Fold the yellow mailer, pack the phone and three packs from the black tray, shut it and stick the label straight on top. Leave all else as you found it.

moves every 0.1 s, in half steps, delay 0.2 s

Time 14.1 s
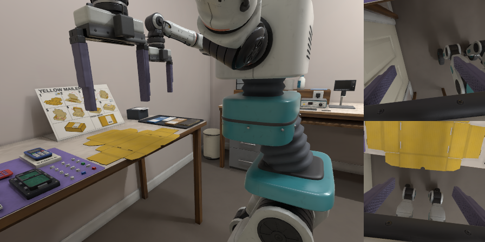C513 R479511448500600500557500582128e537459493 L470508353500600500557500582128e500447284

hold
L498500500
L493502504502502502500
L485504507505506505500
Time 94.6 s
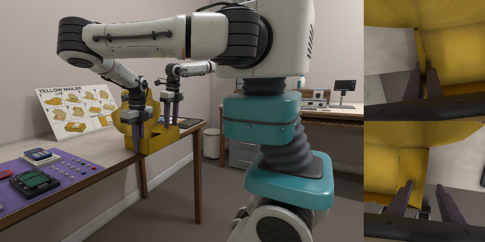C513 R486555475489599506554501584052e555483512 L455567430492600505555500584009e451475357

R500540500496500493491
R498528498
R498520498500500498463
hold
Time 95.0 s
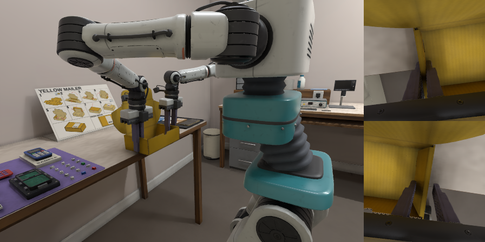C513 R485563473492600505554501584037e554487510 L455567430492600505555500584009e451475357

R504512507
R506512507
R506512509
R506512511
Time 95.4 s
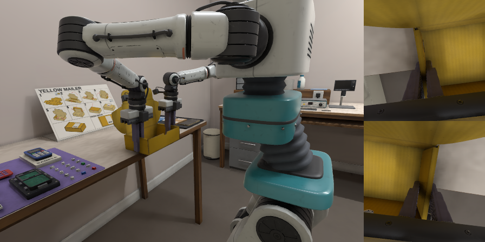C513 R485564473491600503554502584021e554488510 L456567431492600505555500584009e451475357

R506512511
R506512511
hold
hold
